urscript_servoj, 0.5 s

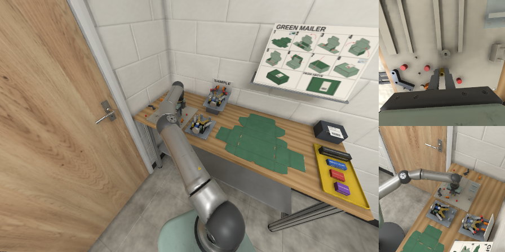R joints -16 74 -71 48 66 87 110, 736 -78 23, 0 0 -100, 66 -75 0, 13. Torso joints 479. Base. Head -21 44. Camera 9 121 627, 67 -26 -69, -36 -93 0
servoj([-0.2767, 1.2989, -1.2354, 0.8429, 1.1471, 1.5152, 1.9137])
rq_move(226)
set_torso([0.479])
set_base([0.000, 0.000, 0.0000])
set_head([-0.3647, 0.7665])

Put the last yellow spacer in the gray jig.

servoj([-0.3065, 1.2375, -1.2486, 0.9253, 1.1143, 1.5306, 1.8668])
rq_move(254)
set_head([-0.3621, 0.7653])
